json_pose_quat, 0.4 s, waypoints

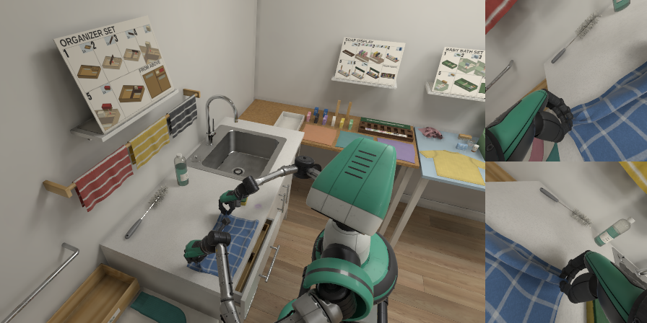R 548 -126 184, 1 0 -100, 100 -1 1, 0, tips 16 43 122, 23 56 124, 6 54 124, -10 43 56, -22 42 51. L 552 150 188, 1 0 -100, -100 0 -1, 0, tips 16 -43 122, 23 -55 124, 6 -53 123, -11 -43 56, -22 -42 51. Base. Camera 153 718 1164, 29 -75 -59, -93 -36 1
{"right": {"position": [0.548, -0.126, 0.184], "rotation": [0.002, 0.711, 0.703, 0.003], "gripper": 0.000, "thumb": [0.016, 0.043, 0.122], "index": [0.023, 0.056, 0.124], "middle": [0.006, 0.054, 0.124], "ring": [-0.010, 0.043, 0.056], "little": [-0.022, 0.042, 0.051]}, "left": {"position": [0.552, 0.150, 0.188], "rotation": [0.004, -0.706, 0.709, -0.002], "gripper": 0.000, "thumb": [0.016, -0.043, 0.122], "index": [0.023, -0.055, 0.124], "middle": [0.006, -0.053, 0.123], "ring": [-0.011, -0.043, 0.056], "little": [-0.022, -0.042, 0.051]}, "base": [0.000, 0.000, 0.000]}

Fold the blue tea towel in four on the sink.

{"right": {"position": [0.549, -0.125, 0.171], "rotation": [0.000, 0.711, 0.703, -0.001], "thumb": [0.016, 0.052, 0.119], "index": [0.022, 0.050, 0.122], "middle": [0.006, 0.049, 0.122], "ring": [-0.011, 0.043, 0.056], "little": [-0.021, 0.042, 0.051]}, "left": {"position": [0.552, 0.152, 0.175], "rotation": [0.002, -0.706, 0.708, -0.001], "thumb": [0.017, -0.053, 0.118], "index": [0.022, -0.049, 0.122], "middle": [0.006, -0.050, 0.121], "ring": [-0.011, -0.043, 0.055]}}
